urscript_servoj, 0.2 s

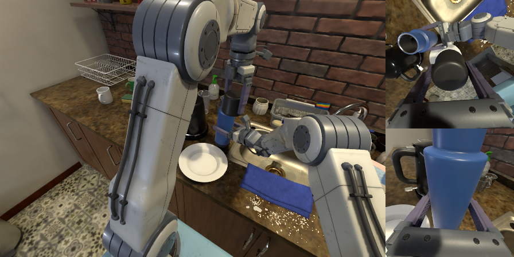R joints -27 60 85 131 47 27, 829 252 121, 44 85 -28, 89 -46 0, 73. L joints 0 20 79 0 82 145, 718 185 317, 0 -1 -100, -56 -83 1, 73. Torso joints 770. Camera 232 45 621, 65 40 -65, 53 -85 0
servoj([-0.4783, 1.0385, 1.4892, 2.2846, 0.8265, 0.4747]) # right
rq_move(21) # right
servoj([0.0028, 0.3444, 1.3724, 0.0065, 1.4251, 2.5374]) # left
rq_move(23) # left
set_torso([0.770])

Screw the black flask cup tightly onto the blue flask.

servoj([-0.4789, 1.0863, 1.4710, 2.3085, 0.8493, 0.4408]) # right
rq_move(53) # right
servoj([0.0580, 0.5344, 1.0854, 0.0007, 1.5198, 2.7540]) # left
rq_move(56) # left
